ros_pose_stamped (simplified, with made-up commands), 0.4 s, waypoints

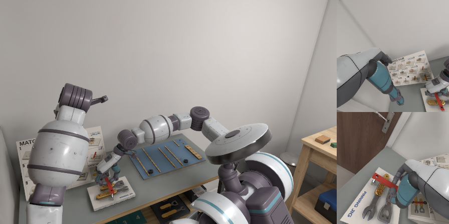R 693 251 71, 1 3 -100, 26 97 3, 3, tips 26 41 133, 28 73 135, 9 55 79. L 659 397 449, 24 -8 -97, -97 -4 -24, 119, tips 22 14 152, 30 -130 154, 6 -130 154. Base. Camera -164 690 884, 64 -65 -40, -70 -71 3
right_pose: {position: {x: 0.6926, y: 0.2505, z: 0.0711}, orientation: {x: 0.130, y: 0.991, z: 0.017, w: 0.003}}
right_gripper: {position: 0.0034}
right_thumb: {thumb_x: 0.0256, thumb_y: 0.0406, thumb_z: 0.1333}
right_index: {index_x: 0.0277, index_y: 0.0733, index_z: 0.1354}
right_middle: {middle_x: 0.0089, middle_y: 0.0554, middle_z: 0.0787}
left_pose: {position: {x: 0.6591, y: 0.3970, z: 0.4493}, orientation: {x: -0.710, y: 0.692, z: -0.116, w: 0.056}}
left_gripper: {position: 0.1190}
left_thumb: {thumb_x: 0.0215, thumb_y: 0.0137, thumb_z: 0.1519}
left_index: {index_x: 0.0299, index_y: -0.1296, index_z: 0.1536}
left_middle: {middle_x: 0.0058, middle_y: -0.1301, middle_z: 0.1545}
base: {forward: 0.0000, left: 0.0000, turn_left: 0.000}

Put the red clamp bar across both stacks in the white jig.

right_pose: {position: {x: 0.6925, y: 0.2505, z: 0.0665}, orientation: {x: 0.127, y: 0.992, z: 0.021, w: 0.001}}
right_gripper: {position: 0.0000}
right_thumb: {thumb_x: 0.0278, thumb_y: 0.0532, thumb_z: 0.1279}
right_index: {index_x: 0.0297, index_y: 0.0609, index_z: 0.1291}
right_middle: {middle_x: 0.0089, middle_y: 0.0555, middle_z: 0.0794}
left_pose: {position: {x: 0.6592, y: 0.3970, z: 0.4492}, orientation: {x: -0.713, y: 0.690, z: -0.113, w: 0.054}}
base: {forward: -0.0006, left: -0.0004, turn_left: 0.000}
